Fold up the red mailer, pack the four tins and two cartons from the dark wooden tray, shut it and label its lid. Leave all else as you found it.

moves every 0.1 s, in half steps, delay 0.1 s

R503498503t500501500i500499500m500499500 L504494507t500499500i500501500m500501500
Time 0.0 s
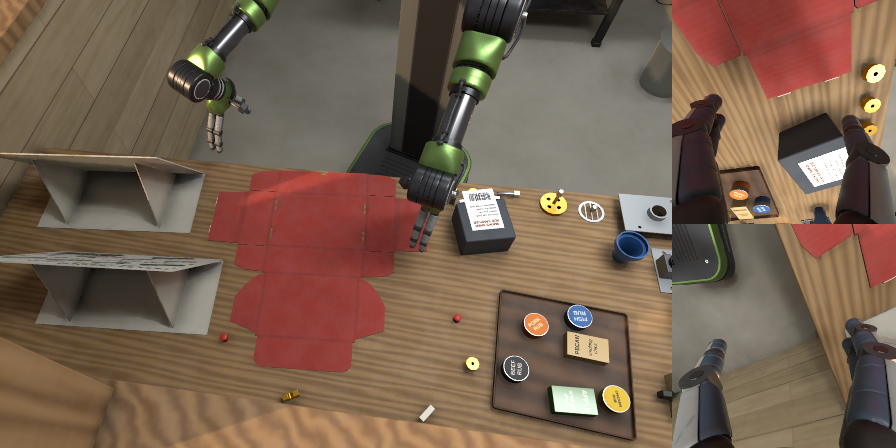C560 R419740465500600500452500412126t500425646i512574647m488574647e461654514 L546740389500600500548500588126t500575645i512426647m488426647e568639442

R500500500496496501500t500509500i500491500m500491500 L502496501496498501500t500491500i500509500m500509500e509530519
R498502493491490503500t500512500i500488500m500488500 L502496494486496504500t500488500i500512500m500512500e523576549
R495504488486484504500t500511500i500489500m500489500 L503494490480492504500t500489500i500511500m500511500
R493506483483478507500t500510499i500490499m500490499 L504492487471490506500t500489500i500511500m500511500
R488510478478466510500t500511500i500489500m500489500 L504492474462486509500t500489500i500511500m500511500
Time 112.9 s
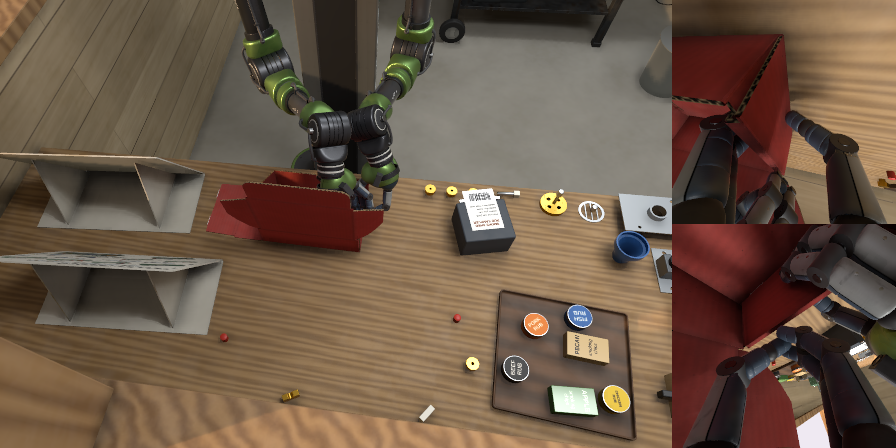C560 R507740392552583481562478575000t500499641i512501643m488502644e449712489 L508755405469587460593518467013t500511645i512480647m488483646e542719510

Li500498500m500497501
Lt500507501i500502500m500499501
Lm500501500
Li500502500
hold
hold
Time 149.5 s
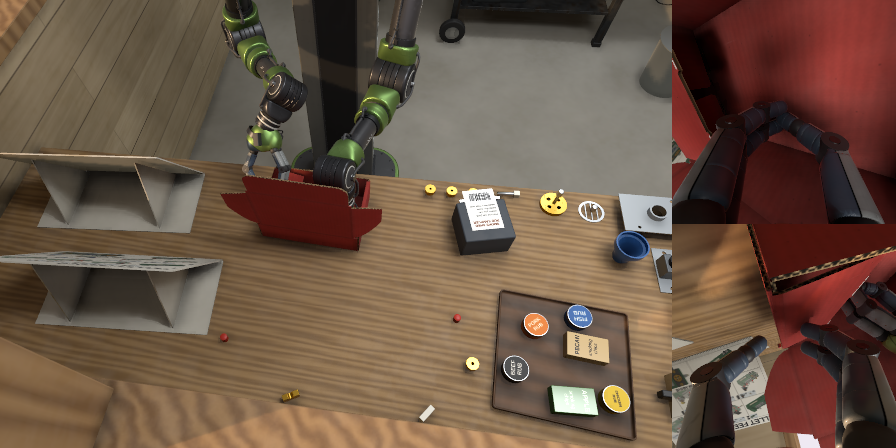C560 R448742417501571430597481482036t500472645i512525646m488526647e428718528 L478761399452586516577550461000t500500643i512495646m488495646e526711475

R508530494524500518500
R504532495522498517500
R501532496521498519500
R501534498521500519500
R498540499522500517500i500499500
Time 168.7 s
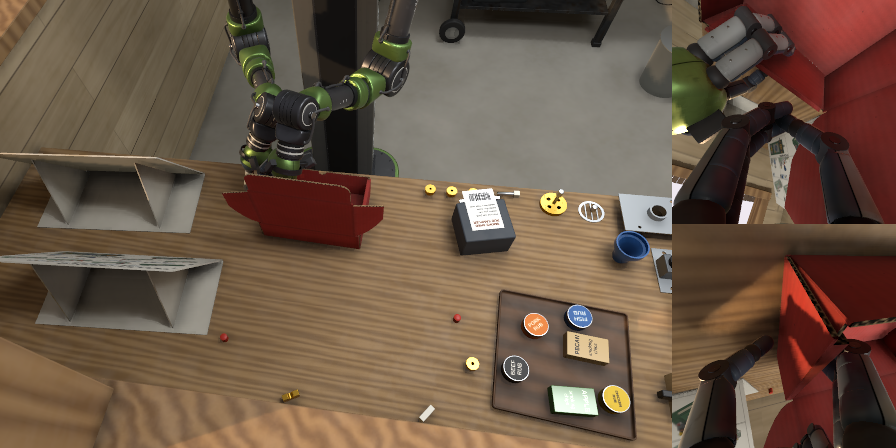C560 R446756418515587453598482499023t500480645i512520647m488520646e430719525 L447733408446584501532522408000t500499642i512500645m488498645e522713486

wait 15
Rt500494500i500505500m500505500 L519500499501494498500t500489494i500510495
Rt500492500i500508500m500508500 L537502496502486499500t500503500i500497500m500498499
Rt500493500i500507500 L550502494503480497500t500521503i500478502m500478502
L554502493503478497500t500541504i500465502m500464502
L561502491503476497500
R501494502 L571502492503470497500t500525501i500476500m500478500
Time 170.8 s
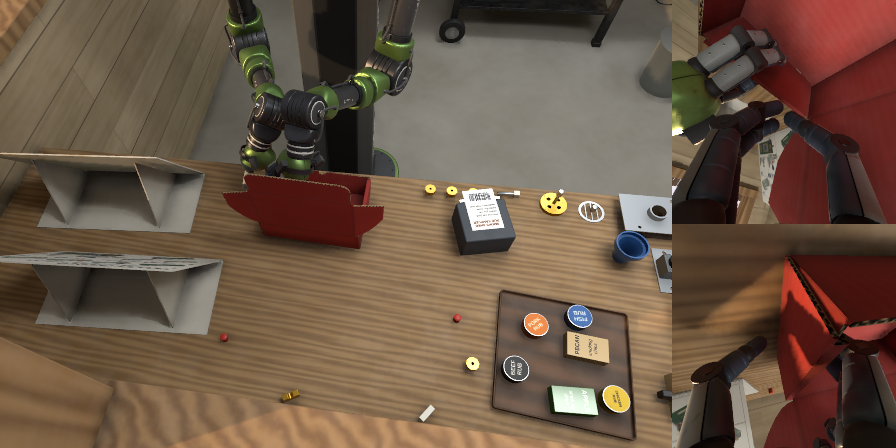C560 R446756418515587453598482499039t500472646i512527647m488527646e430719525 L455734406447585496543523413033t500526646i512477647m488474647e526715488

R503472505 L584502492502466494500i500487499
R505444510 L596500493502462494500
R507422512 L614496497502454494500i500497500
R506416514 L630494499502448494500
R502422513498498499500 L634490505500448494500
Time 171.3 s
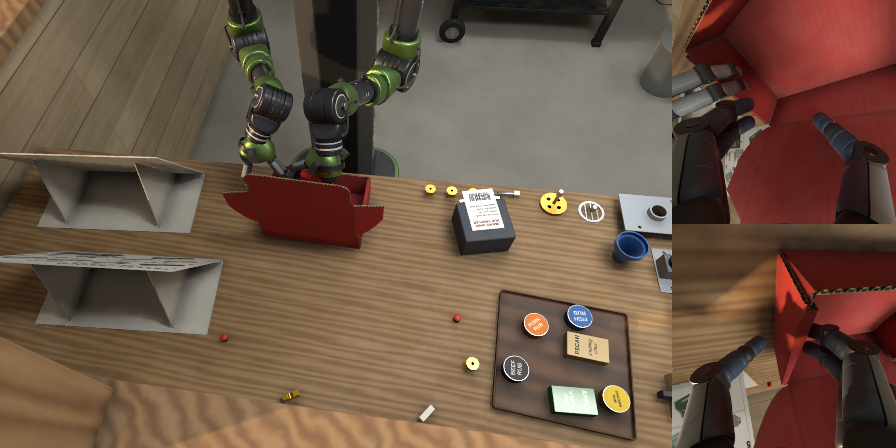C560 R447746419515587453598482499039t500471646i512528647m488527646e430719524 L477734404453587483568523430065t500542646i512459647m488460647e533717494

R495436511496494499500 L631488508498452493500
R476450511494488498500 L630484512496456493500
R451462518490486499500 L632480513493458494500
R423476535491494502500 L636476512492464493500
R403490552496506505500 L639472509488470490500
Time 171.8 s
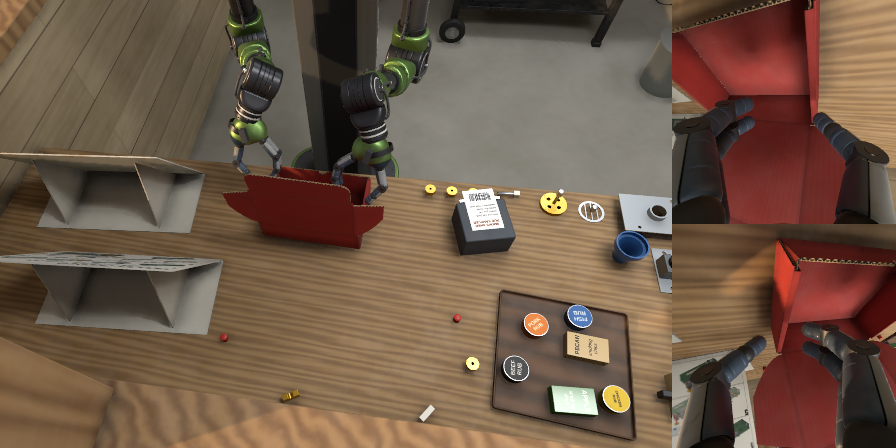C560 R441733422520585450598481506039t500471646i512528647m488528646e430718529 L507730406466588466589518458065t500542646i512459647m488459647e540719504

R388506566502524509500 L637474497487478488500
R379518574507538511500 L630478479486486485500
R378528578511548512500 L628488457486488485500
R379530576512554510500 L630496443488486486500
R380532572511558512500 L634506438489478486500
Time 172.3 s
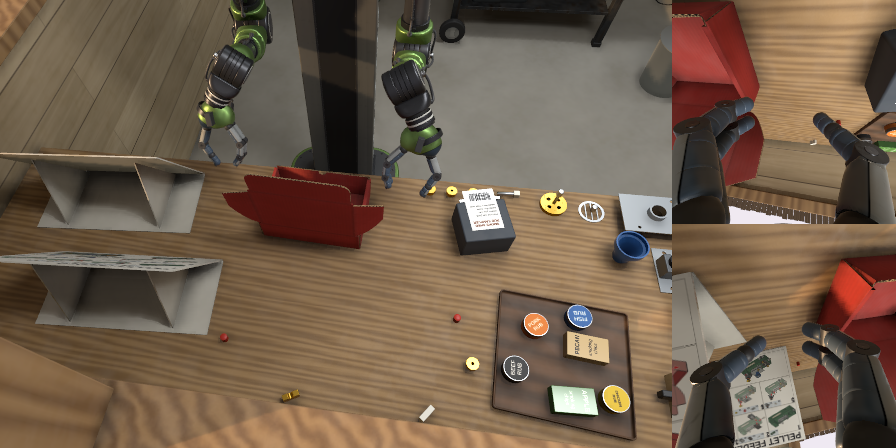C560 R415736437503587451598487483039t500471646i512528647m488528646e433716543 L538726402479586453595507471065t500542646i512459647m488459647e542719507

R381532569511560512500 L637512441491470489500
R385528563509560513500 L640518452492462491500
R386524558505558512500 L641520463493458496500
R382520552502556513500 L639520477495456496500
R377518548500556513500 L630520485497456497500
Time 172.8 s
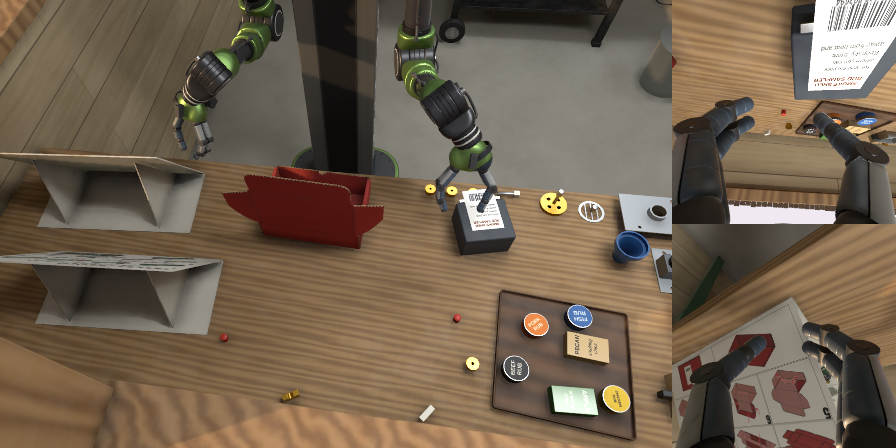C560 R388742451476589461582496442039t500471646i512528647m488528646e440716542 L569729390497584446600501496065t500542646i512459647m488459647e544718499

R368514542498554514500 L611516494497460497500
R361510539496550513500 L588512499498466499500
R359504537494544513500 L553506504498478499500
R364498536492538512500
R382494531492528512500
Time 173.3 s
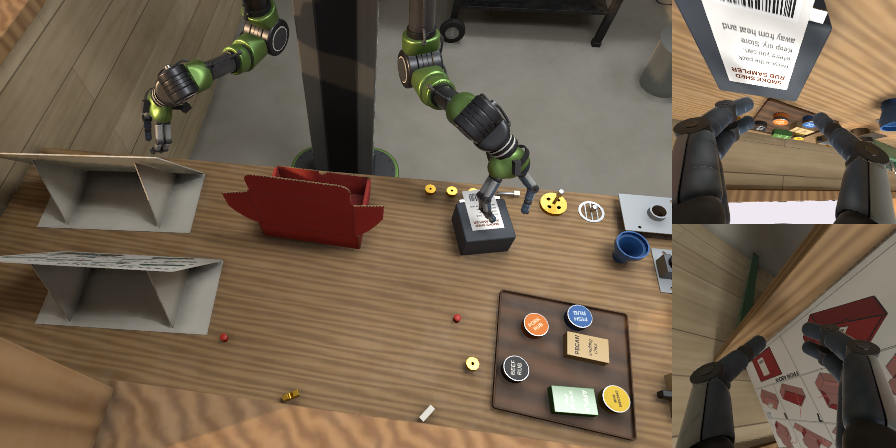C560 R357745460456585471555500416039t500471646i512528647m488528646e440718528 L590733389511583445598501521065t500542646i512459647m488459647e546717494

R406492526493520510500
R443494516496512507500
R473496506
hold
R500498500499502502500
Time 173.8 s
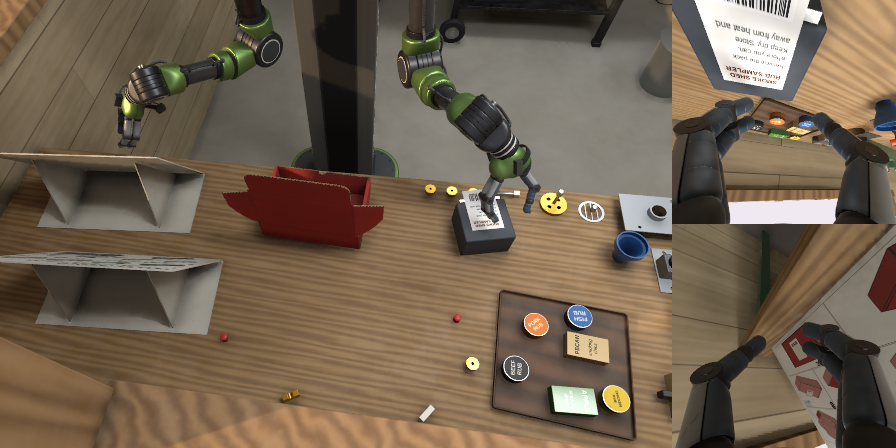C560 R342744464449581473545499411039t500471646i512528647m488528646e437719523 L590733390512583445598500522065t500542646i512459647m488459647e546717494

hold
hold
hold
B500505497
B501513493
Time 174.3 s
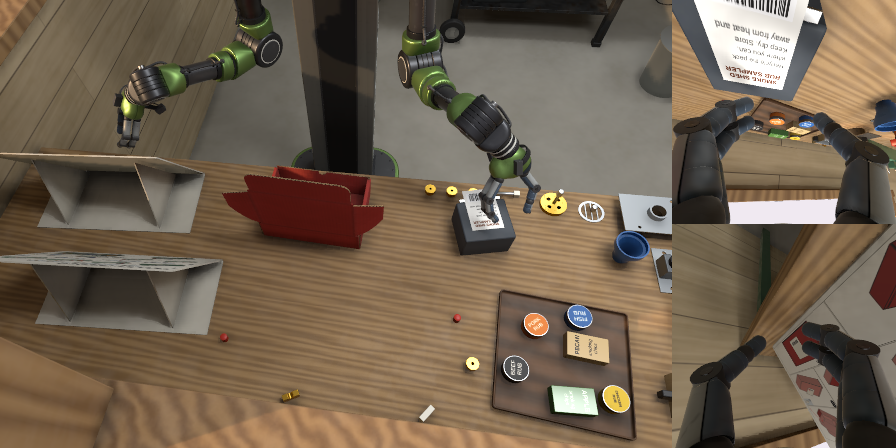C560 R342744464448581473544499410039t500471646i512528647m488528646e437719523 L590733389512583445598500521065t500542646i512459647m488459647e547717494

B501523488
B501533484
B502541480
B503548476
B503554472
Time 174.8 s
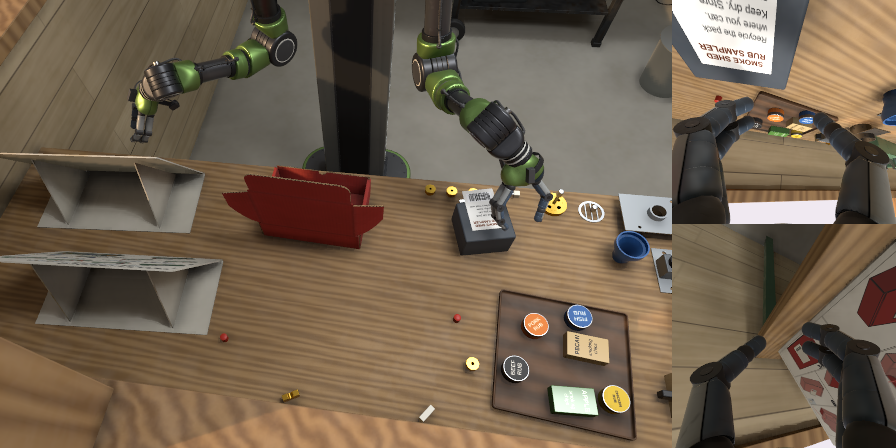C560 R354744470446581476539499408039t500471646i512528647m488528646e456719524 L598733381509583445599500516065t500542646i512459647m488459647e563717487

B503559469
B504563468
B504565467
B504566467
B504565467
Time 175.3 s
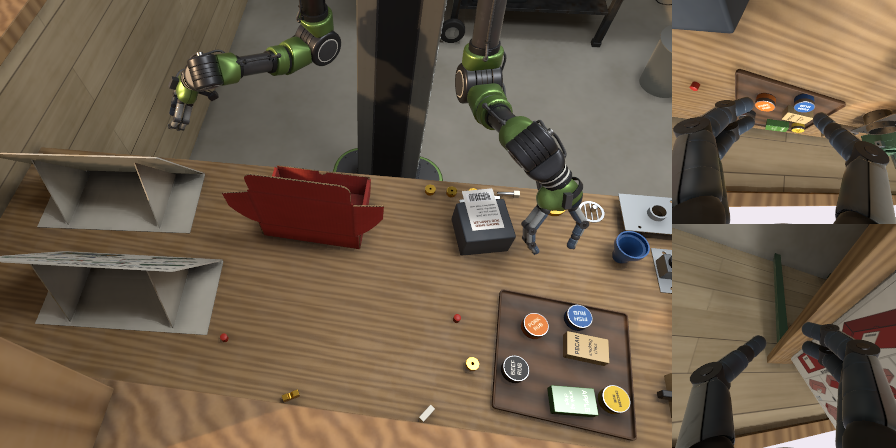C560 R381744481444581483527499404039t500471646i512528647m488528646e489719522 L612733364502583444600500504065t500542646i512459647m488459647e591717473

B504563467
B504560469
B503555472
B503548475
B502541479
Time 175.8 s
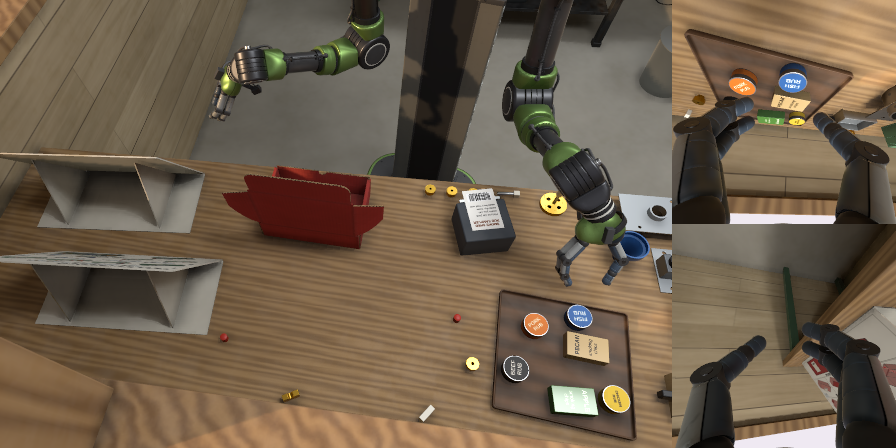C560 R409743488442581490516499401039t500471646i512528647m488528646e519719517 L624733344495583444600500492065t500542646i512459647m488459647e614717456

B502534483
B501525487
B500515492
B500506497
hold
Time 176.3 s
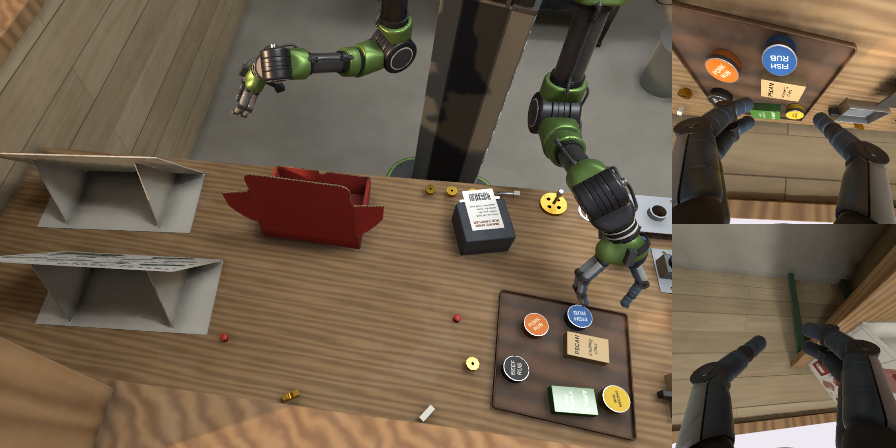C560 R421743490442581493511499401039t500471646i512528647m488528646e530719514 L629733336492583445599500487065t500542646i512459647m488459647e623717450

hold
R499500502
hold
hold
hold
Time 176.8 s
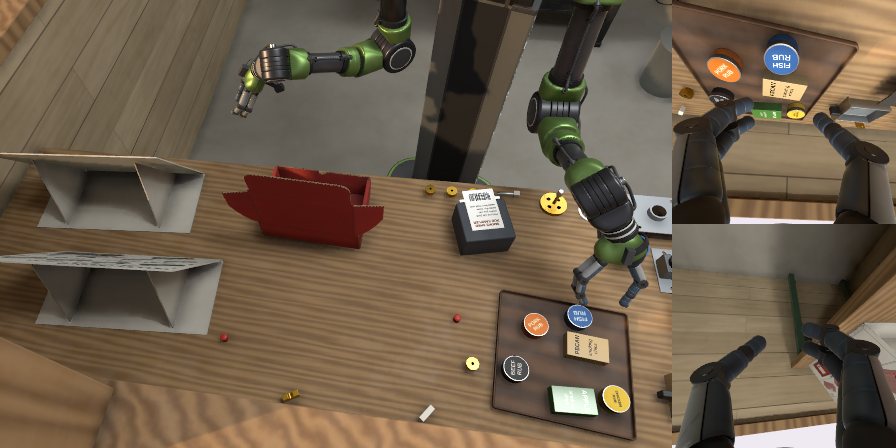C560 R420744491442581493511499401039t500471646i512528647m488528646e530719514 L628733336493583445599500487065t500542646i512459647m488459647e623717450

hold
hold
hold
hold
hold
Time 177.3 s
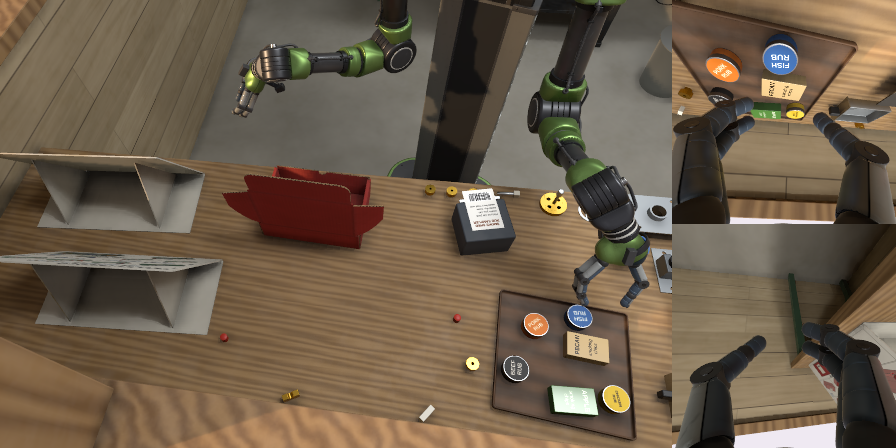C560 R420744491442581493511499401039t500471646i512528647m488528646e530719514 L628733336493583445599500487065t500542646i512459647m488459647e623717450

hold
hold
L497526503502496501500
L493554502502492501500
L489576503504490499500
L487582502504490499500
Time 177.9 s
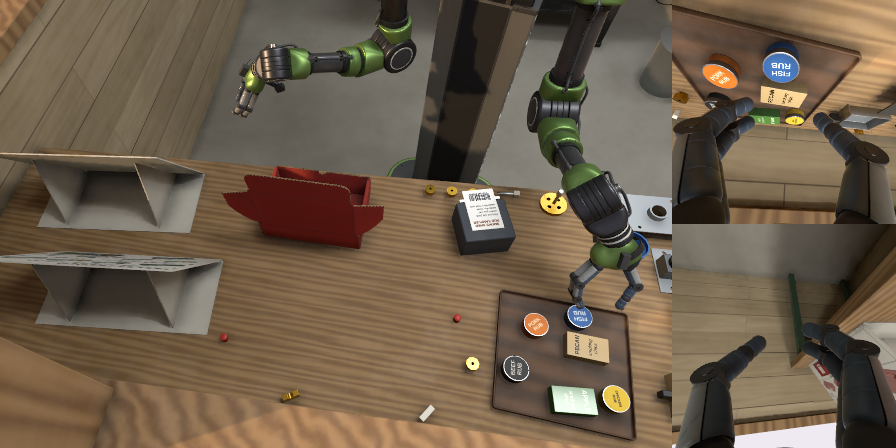C560 R420744491442581493511499401039t500471646i512528647m488528646e530719514 L627741336495584446600500491065t500542646i512459647m488459647e623718451

L489580503502490499500
L493572504502492499500
L495560503
L499548502
L501530502
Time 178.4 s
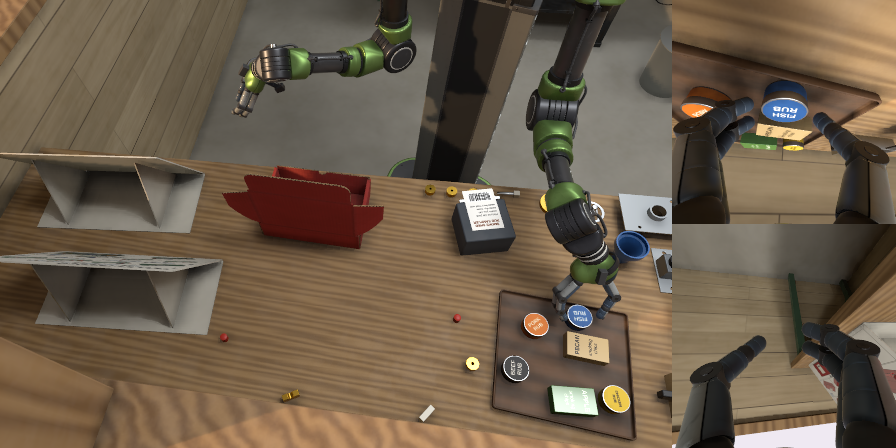C560 R420744491442581493511499401039t500471646i512528647m488528646e530719514 L625756336498585447600500496065t500542646i512459647m488459647e622718452

L501514502
hold
hold
Lt500496500i500504500m500504500
Lt500495500i500505500m500505500
Lt500495500m500505500
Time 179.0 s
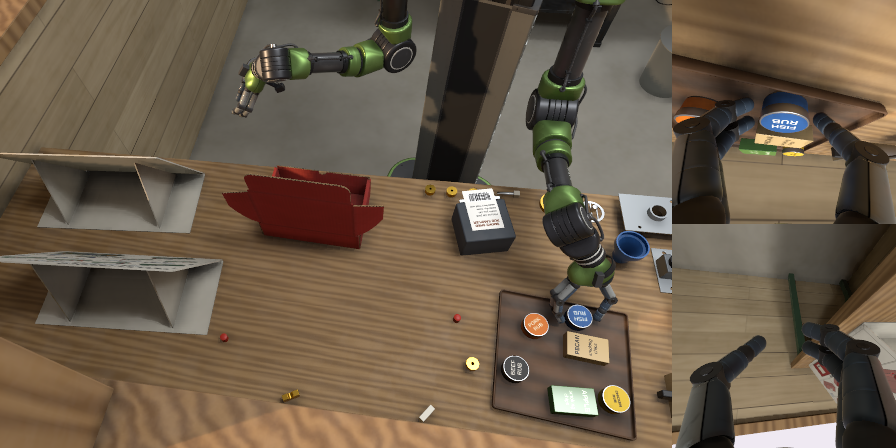C560 R420744491442581493511499401039t500471646i512528647m488528646e530719514 L625758336498585447600500496063t500540646i512460646m488461647e622718452

Lt500495500i500505500m500505500
Lt500495500i500505500m500505500
Lt500495500i500505500m500505500
Lt500495500i500500501m500506500
Lt500495499i500504500m500504499
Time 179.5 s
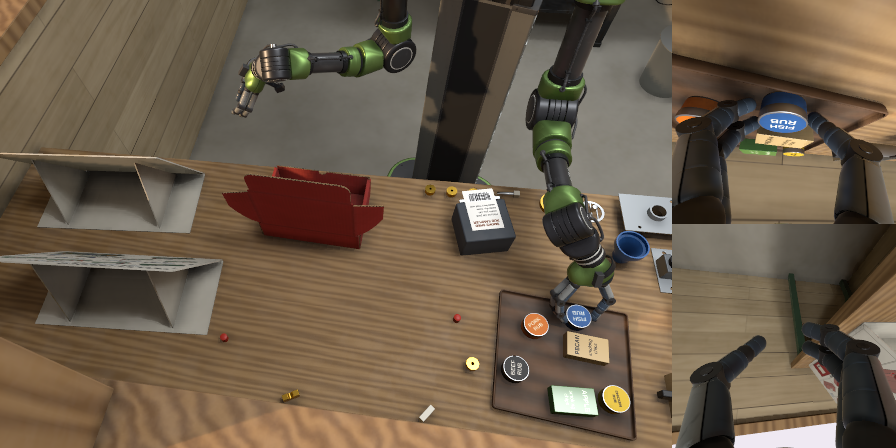C560 R420744491442581493511499401039t500471646i512528647m488528646e530719514 L625758336497585447600500495052t500534646i512462647m488467647e622718452

Lt500486496i500511498m500511497
Lt500477492i500519496m500519495
Lt500476492i500519496m500522494
L502500501500500500500t500476492m500525493
Lt500477493i500517497
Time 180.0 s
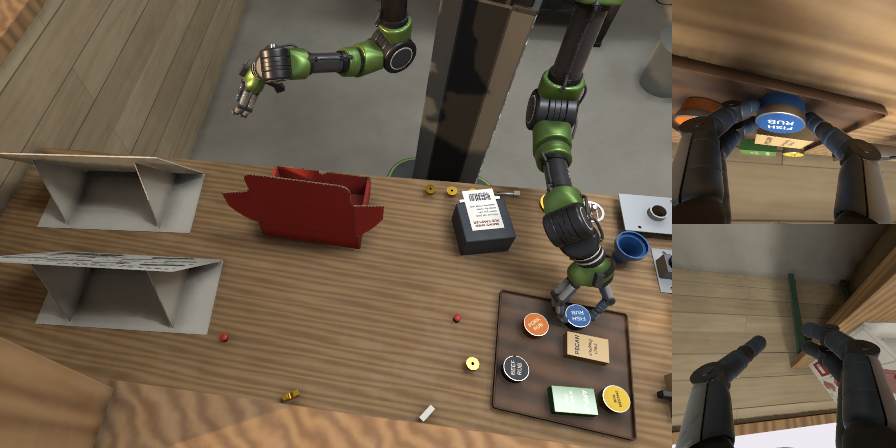C560 R420744491442581493511499401039t500471646i512528647m488528646e530719514 L625758336497585447600500496046t500529644i512467646m488466647e622718452

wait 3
L501496502
L501472502
L502444501
L499416502
L494404505
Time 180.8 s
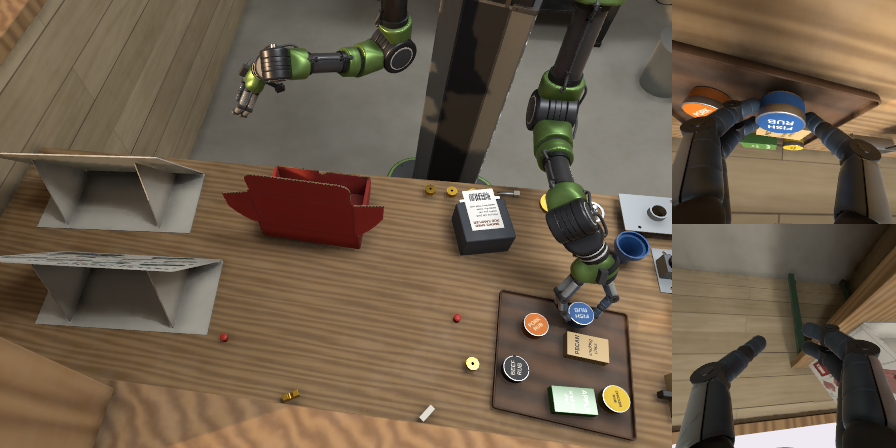C560 R420744491442581493511499401039t500471646i512528647m488528646e530719514 L625750336498585447600500496046t500530644i512467646m488467647e622718451

L484412510500502500500
L472430517500504500500
L455454526500506500500
L437470537500510500500
L414484551500512500500
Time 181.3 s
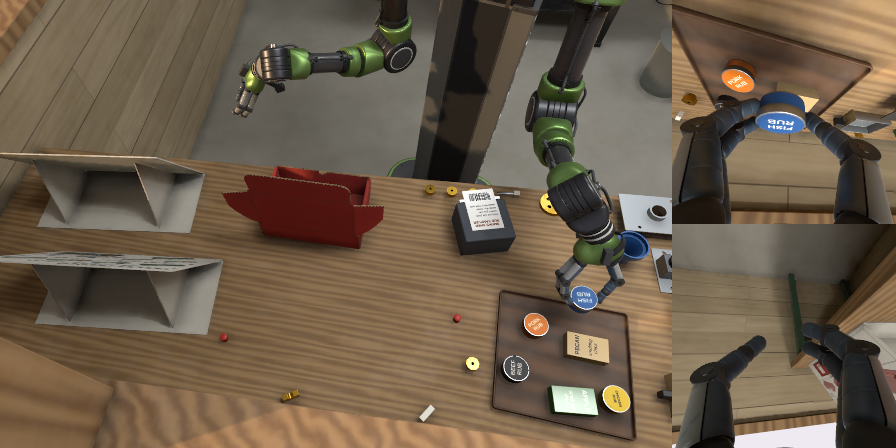C560 R420744491442581493511499401039t500471646i512528647m488528646e530719514 L617736340496585447600500492046t500529644i512467646m488467647e621718451

L394492562500516500500
L379498568500518500500
L372500572500518500500
L369500573501520502500
L369500573501520502500
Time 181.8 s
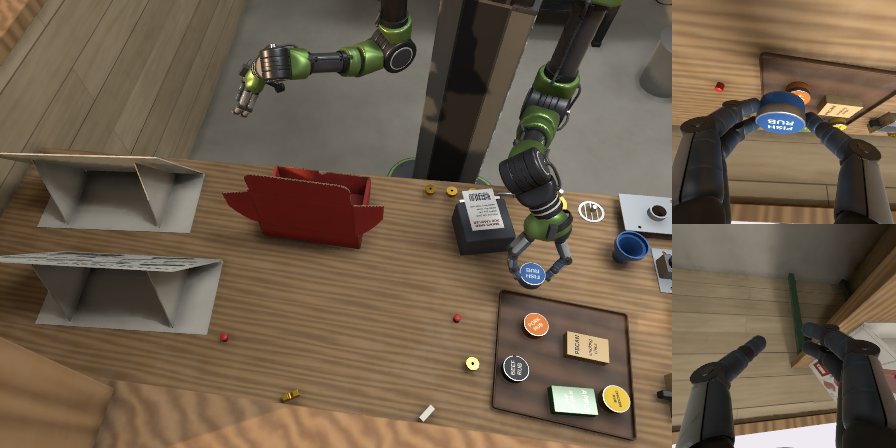C560 R420744491442581493510499401039t500471646i512528647m488528646e530719514 L590735355490585448598499479046t500529644i512467646m488467647e620718457

L369500573501520502500
L369498573499520502500
L369498573500520500500
L373500574502520501500
L384500580502518501500
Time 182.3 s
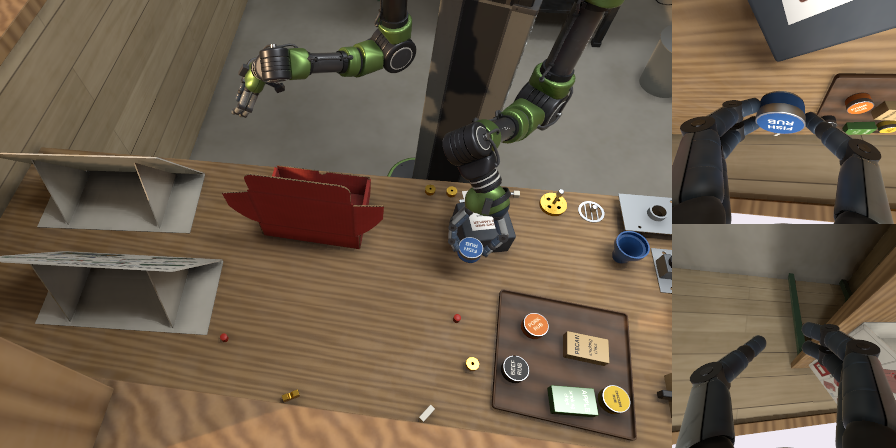C560 R420744491442581493510499401039t500471646i512528647m488528646e530719514 L560735371482585450594499465046t500529644i512467646m488467647e615718458

L399500586501518502500
L420500599501518502500
L434498608501518502500
L440498601502518501500
L439500586502516501500
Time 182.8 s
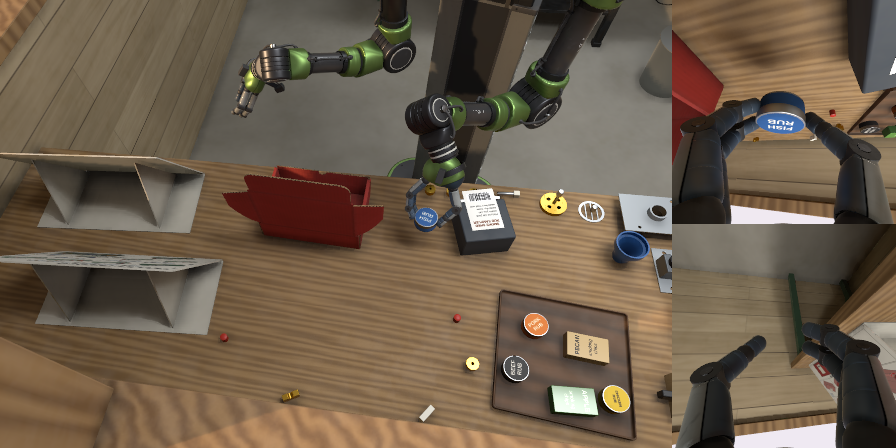C560 R420744491442581493511499401039t500471646i512528647m488528646e530719514 L541735393475585453588500453045t500529644i512467646m488467647e613718460

L427500563502516501500
L411500546500516500500
L388498531499516502500
L370498523499518502500
L358498520501518502500
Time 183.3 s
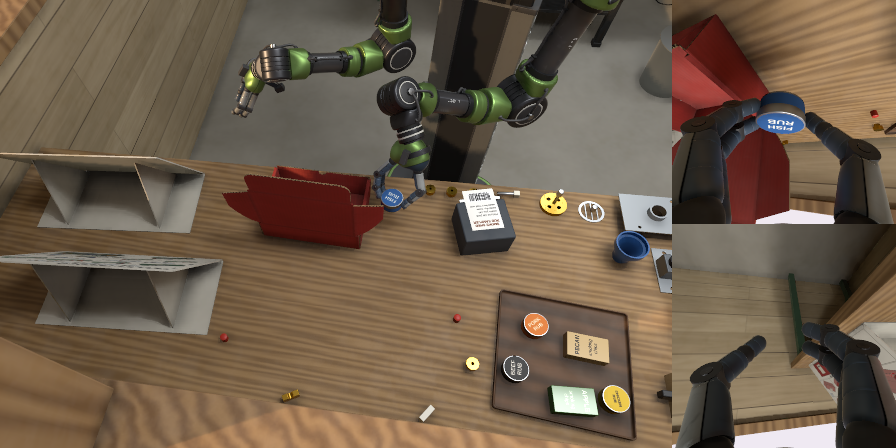C560 R420744491442581493511499401039t500471646i512528647m488528646e530719514 L518735403470585456582499442045t500529644i512467646m488467647e600715459

L354498519502520501500
L353498516502520501500
L353496516500520500500
L357496515499518502500
L366496516501518502500
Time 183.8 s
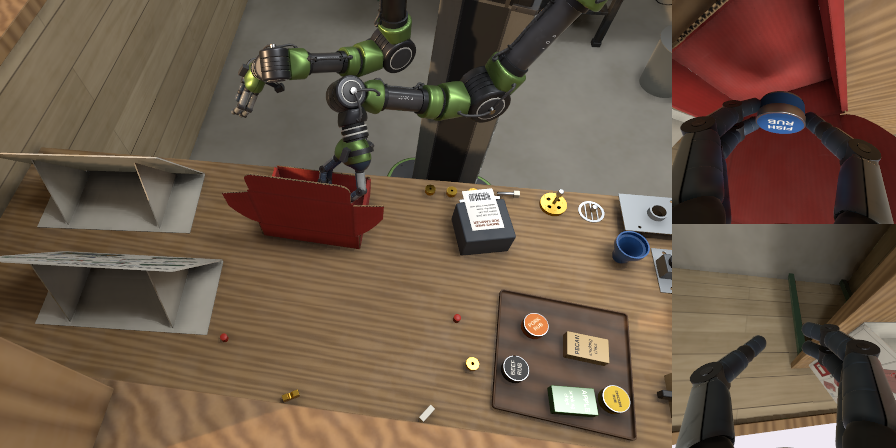C560 R420744491442581493511499401039t500471646i512528647m488528646e530719514 L485735406464585461572499431045t500529644i512467646m488467647e575704456

L387496514501516502500
L413496511501514502500
L448498507
L479498502499504502500
hold
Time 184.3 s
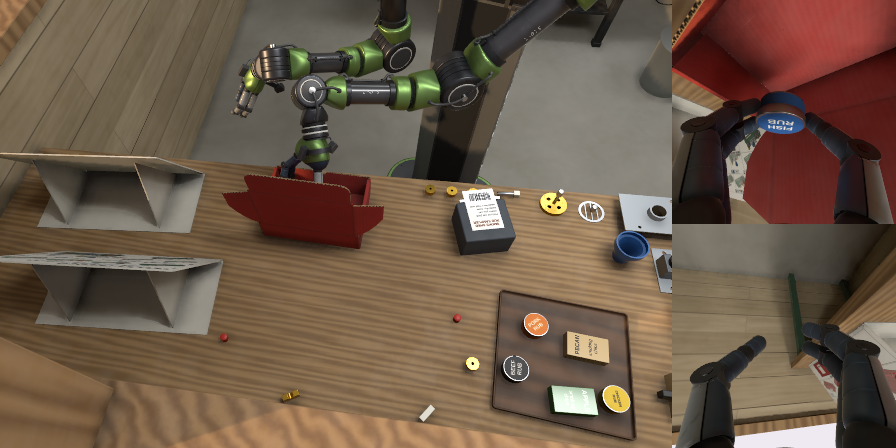C560 R420744491442581493511499401039t500471646i512528647m488528646e530719514 L466735408461585465566500425045t500529644i512467646m488467647e562694455

hold
hold
hold
hold
L499518481
L496540463t500478494m500526493
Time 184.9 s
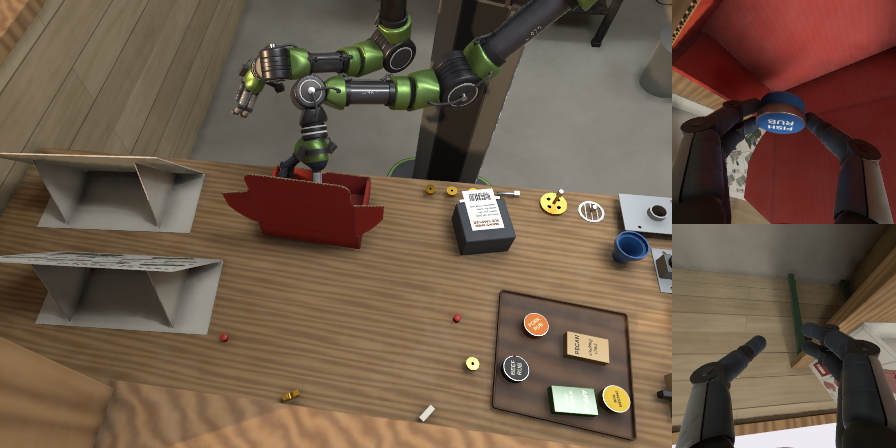C560 R420744491442581493511499401039t500471646i512528647m488528646e530719514 L466735408460585465566500425045t500529644i512467646m488467647e562694455

L494560457
L496568465
L500574479
L502574492
L502560501
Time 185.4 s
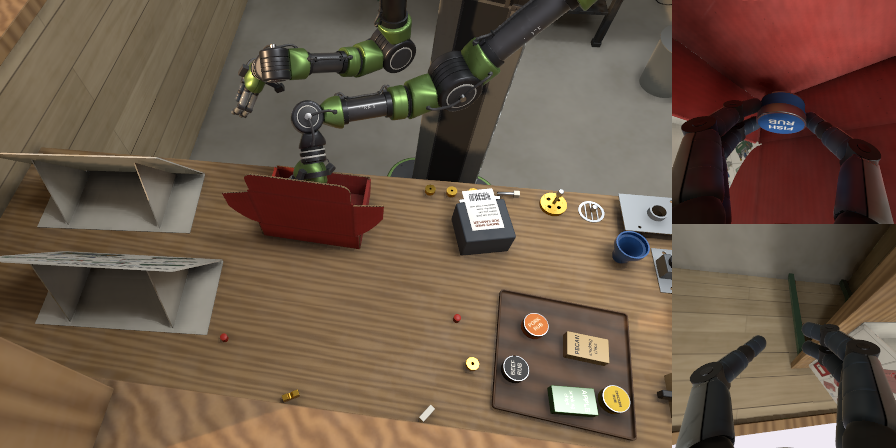C560 R420744491442581493511499401039t500471646i512528647m488528646e530719514 L465750400461585465566500425045t500530645i512468646m488467647e559691451

L504544501
L504524501
hold
hold
hold
